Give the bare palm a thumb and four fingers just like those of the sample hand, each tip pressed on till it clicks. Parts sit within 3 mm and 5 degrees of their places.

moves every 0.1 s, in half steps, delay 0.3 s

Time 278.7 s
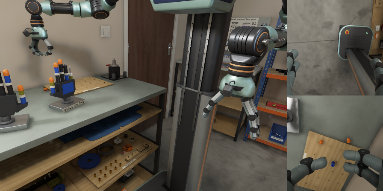C521 R368538487503600499405504531025t500479630i512521630m488521630e441474513 L567562362500600500433501574126t500575645i512426647m488426647e634492403

R504536498e500538500 L502538499e500538500
R502544499e501544497 L502546499e497542504
R502548499e501548497 L502550499e496544505
R502548499e501548497 L503550501e497544504
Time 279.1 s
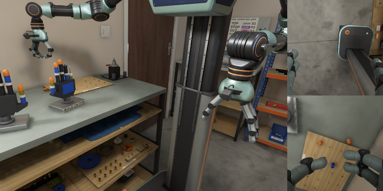C521 R368543487503600499405503531025t500479630i512521630m488521630e441478513 L567567362500600500433500574126t500575645i512426647m488426647e633497404

R504542498e500544500 L503544501e500542500
R504540498e501542502 L504542498e500542500
R504536498e501540502 L504538498e502542499
R502536499e501540502 L502540499e502542499
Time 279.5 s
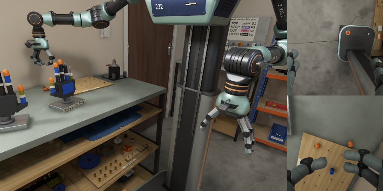C521 R367554487503600499405504531025t500479630i512521630m488521630e441488513 L567577362500600500433500574126t500575645i512426647m488426647e633506404

R502538499e500542500 L502542499e500542500
R502538499e500542500 L502542499e500542500
R502540499e500542500 L502542499e500542500
R503540501e501542502 L502540499e500542500
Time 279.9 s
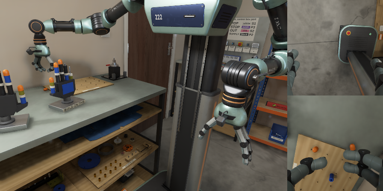C521 R367562487503600499405503531025t500479630i512521630m488521630e441497513 L567586362500600500433500574126t500575645i512426647m488426647e633515404

R503538501e501540502 L502540499e500542500
R502536499e501540502 L502538499e502540499
R504534498e499540503 L503536501e504540498
R504524498e498532505 L503526501e506536494
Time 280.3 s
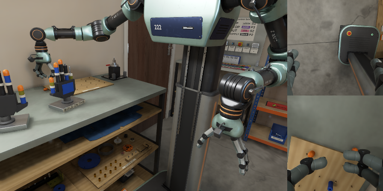C521 R367571488503600499405503531025t500479630i512521630m488521630e441506513 L567594362500600500433501574126t500575645i512426647m488426647e633524404

R502510499 L502514499
hold
L502500499
hold
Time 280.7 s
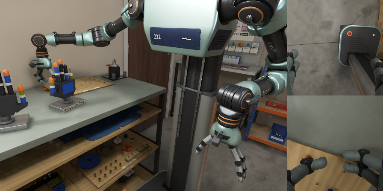C521 R368577487503600499405504531025t500479630i512521630m488521630e441512513 L567600362501600500433501574126t500575645i512426647m488426647e634531403

hold
R485506515
R471512530
R462516534
R460516535 L502500499
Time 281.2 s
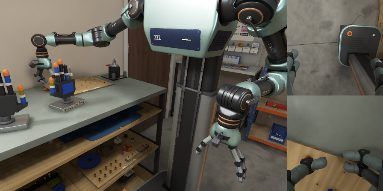C521 R367577488503600499405503531025t500479630i512521630m488521630e440513512 L567600362500600500433501574126t500575645i512426647m488426647e633531404

R466514530
R476510522
R489504513
hold
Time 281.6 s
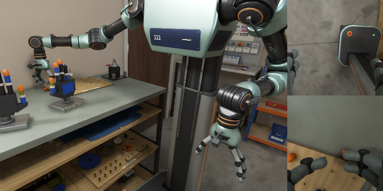C521 R359581495504600498405504531025t500479630i512521630m488521630e435515502 L567600362500600500433501574126t500575645i512426647m488426647e634531403

hold
hold
R503518501500492500500
R503538501499484498500
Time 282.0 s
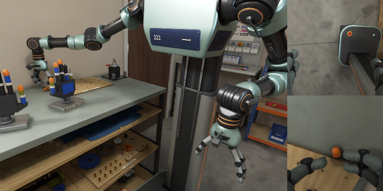C521 R357582497504600499405504531025t500479630i512521630m488521630e434514500 L567600362500600500433501574126t500575645i512426647m488426647e634531403

R503542496499486498500
R504532498
R502522499
R503514501
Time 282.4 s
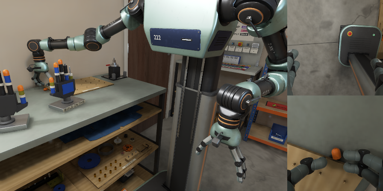C521 R357587498505600498403505524025t500479630i512521630m488521630e432516496 L567600362500600500433501574126t500575645i512426647m488426647e634531403

hold
hold
hold
R502500499t500506500i500496500m500496500
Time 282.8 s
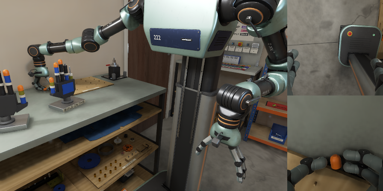C521 R357592498505600499403505523025t500479629i512521630m488521630e432516493 L567600362500600500433501574126t500575645i512426647m488426647e634531403

Ri500495500m500495500
hold
R503500501500500500500t500503500i500495500m500495500
Ri500495500m500495500
Rt500498500i500495500m500500501
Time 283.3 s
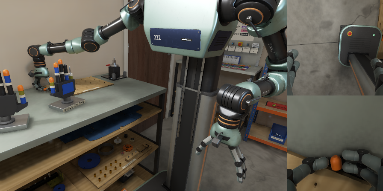C521 R357592497505600499403505523017t500483629i512517630m488517630e431516493 L567600362500600500433500574126t500575645i512426647m488426647e634531403

Ri500495500m500501500
Ri500495500
R502500499i500495500
Ri500495500
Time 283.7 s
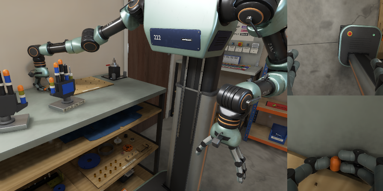C521 R357592497505600499403505523013t500483630i512512630m488515631e431516493 L567600362500600500433500574126t500575645i512426647m488426647e634531403

Rt500501500i500500499m500499500
Rt500504499i500499499m500497499
Rt500506498i500498498m500495498
Rt500508497i500496498m500494498
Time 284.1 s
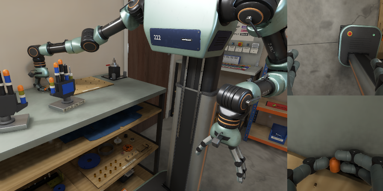C521 R357592497505600499403505523012t500482629i512507631m488516631e431516493 L567600362500600500433501574126t500575645i512426647m488426647e634531403

Rt500506497
Rt500503499i500498500m500495498
R503494501t500501500i500501501m500496498
R503482501i500501501
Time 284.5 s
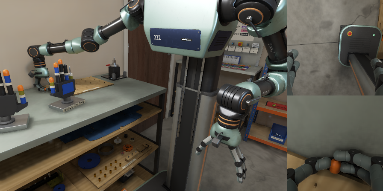C521 R357593497505600499403505523006t500487628i512505629m488514631e431516493 L567600362500600500433501574126t500575645i512426647m488426647e634531403

R500468500498500501500
R502458499489504506500
R503458496478506510500
R504466491470508512500
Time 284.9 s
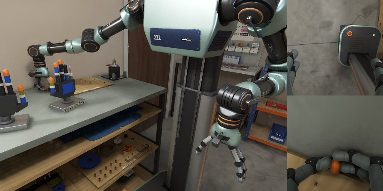C521 R357591497505600499403505523006t500486629i512505629m488514631e432516495 L567600362500600500433501574126t500575645i512426647m488426647e634531403

R504476486466508514500t500503499
R502484483467508515500i500499500m500495498
R501488481467510515500t500504498i500498499
R501492481466510514500m500494497
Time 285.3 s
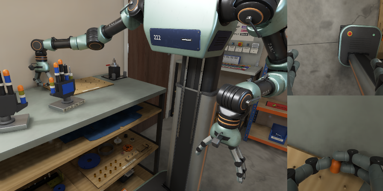C521 R357583496497599483404502527006t500486629i512505629m488514631e437513508 L567600362500600500433501574126t500575645i512426647m488426647e634531403

R501496481466510514500t500505498i500498499m500493497
R501496481466508514500t500504498i500499499m500494497
R503498480465508515500i500499500m500493497
R502498483467510515500
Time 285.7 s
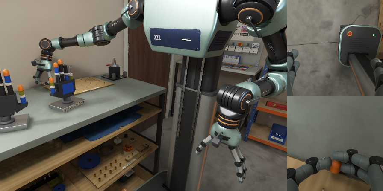C521 R356582492486591462406499533005t500487629i512503629m488514631e442509517 L567600362500600500433500574126t500575645i512426647m488426647e634531403

R502500483467510515500
R501498481467510515500
R500498479466510514500
R501498477466510514500t500503499
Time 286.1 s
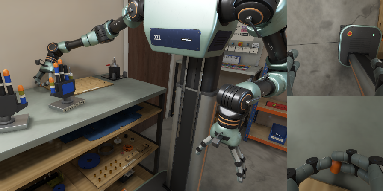C521 R356582487474578443408498540004t500487629i512503629m488514631e446508522 L567600362500600500433501574126t500575645i512426647m488426647e634531403

R502498474467508515500
R501498472469508514500
R501498472473508513500
R500498479481506508500
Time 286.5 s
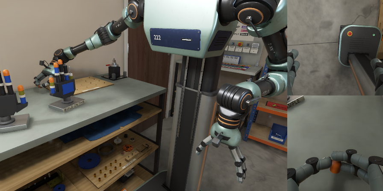C521 R356581483462559429411499546004t500487629i512503629m488514631e450512523 L567600362500600500433501574126t500575645i512426647m488426647e634531403

hold
hold
hold
R502508499503494510500
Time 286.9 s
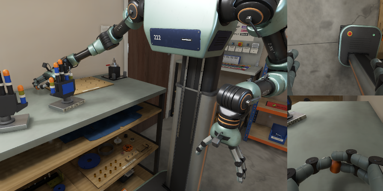C521 R355581478455544422414500550004t500487629i512503629m488514631e451517521 L567600362500600500433501574126t500575645i512426647m488426647e634531403

R502516499506490519500
R502522499506490524500
R502522499506490524500
R502522499
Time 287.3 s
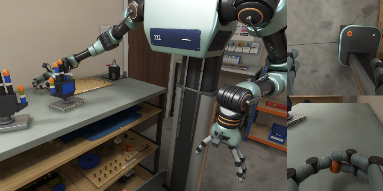C521 R355582478455543422412496548004t500487629i512503629m488514631e451520519 L567600362500600500433501574126t500575645i512426647m488426647e634531403

R502520499501498506500
R502514499
R501508497
R502504499
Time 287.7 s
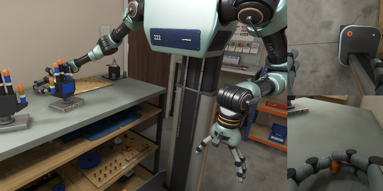C521 R355587478454539420411483543004t500487629i512503629m488514631e450525513 L567600362500600500433501574126t500575645i512426647m488426647e634531403

hold
hold
hold
Rm500495498
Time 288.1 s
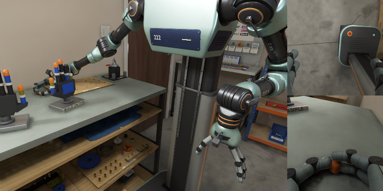C521 R355589478454539420411482543004t500487629i512503629m488514631e449526511 L567600362500600500433501574126t500575645i512426647m488426647e634531403

Rt500501499m500498499
Rt500499500i500501500m500501500
Rt500498500i500502500m500502500
Rt500496500i500504500m500503500
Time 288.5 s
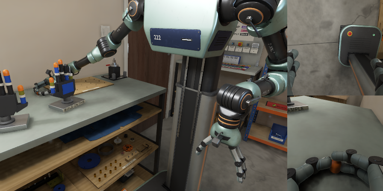C521 R355589478454539420411482543004t500487629i512502629m488514631e449526511 L567600362500600500433501574126t500575645i512426647m488426647e634531403

R501498497t500495500i500505500m500504499
Rt500493500i500517501m500508499
Rt500496500i500519502m500506500
Rm500503500
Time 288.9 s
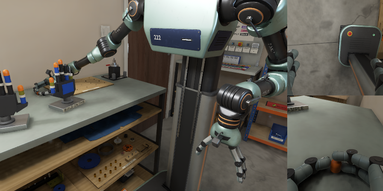C521 R355589478454539421411482543010t500484629i512505628m488517631e449526511 L567600362500600500433501574126t500575645i512426647m488426647e634531403

Ri500505501m500498500
R502494499i500499500
R502482499
R501468502502500499500i500498500
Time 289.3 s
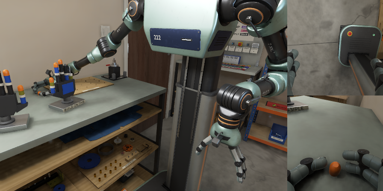C521 R355589478454539421411482543027t500479629i512523630m488523630e449526511 L567600362500600500433501574126t500575645i512426647m488426647e634531403

R503466501510500493500
R502472499518502488500
R503480496525504484500
R503486496529506482500
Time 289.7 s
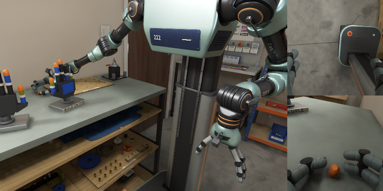C521 R355586478454540421411482543025t500479629i512521630m488521630e450523514 L567600362500600500433501574126t500575645i512426647m488426647e634531403

R503488496531506481500
R503490496531506481500
R502490499531506481500
R502490499530506479500
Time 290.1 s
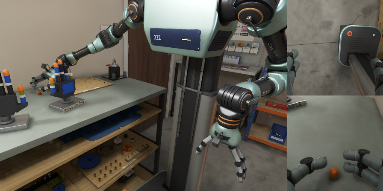C521 R355583478458560432411486543024t500479629i512520630m488520630e450510524 L567600362500600500433501574126t500575645i512426647m488426647e634531403

R502492499530506479500
R502494499532506480500
R503496501532506480500
R501496502531506481500
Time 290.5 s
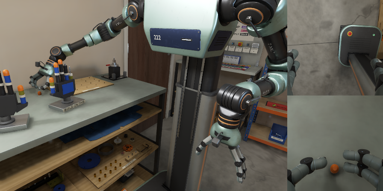C521 R355582478465578448411489544024t500479629i512520630m488520630e447504524 L567600362500600500433501574126t500575645i512426647m488426647e634531403

R501496502531506481500
R501496502532508480500
R503496501532508480500
R503498501532506480500
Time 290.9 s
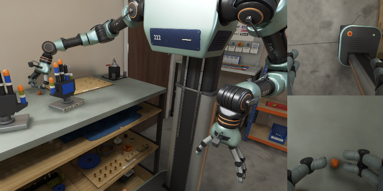C521 R356582479476592469411492545024t500479629i512520630m488520630e444511518 L567600362500600500433501574126t500575645i512426647m488426647e634531403

R503500501532506480500
R503500501529506482500
R504498500519502489500
R504498500509500495500
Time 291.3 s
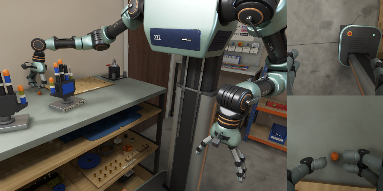C521 R356582480489599491412494548024t500479629i512520630m488520630e438519504 L567600362500600500433501574126t500575645i512426647m488426647e634531403

hold
hold
R505516504
R507536505
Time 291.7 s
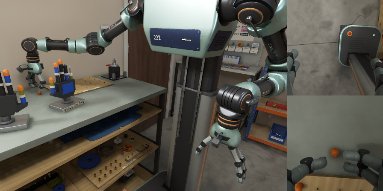C521 R356582480496600503413495549024t500479629i512520630m488520630e436520497 L567600362500600500433501574126t500575645i512426647m488426647e634531403

R507544505
R504536503
R502524499
R502514499
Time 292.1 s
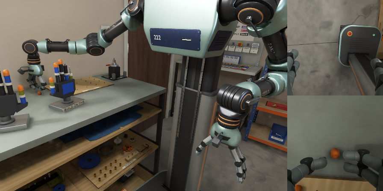C521 R357587481496600503413495549024t500479629i512520630m488520630e437522496 L567600362500600500433501574126t500575645i512426647m488426647e634531403

hold
R502500499
hold
hold
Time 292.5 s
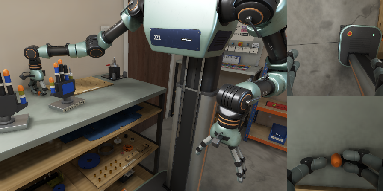C521 R357592481496600503413495549024t500479629i512520630m488520630e437523495 L567600362500600500433501574126t500575645i512426647m488426647e634531403

Rt500504500i500496500m500496500
hold
R502496499t500504500i500496500m500495500
R502494499t500503500i500496500m500495500
R504480498t500503500i500496500m500495500
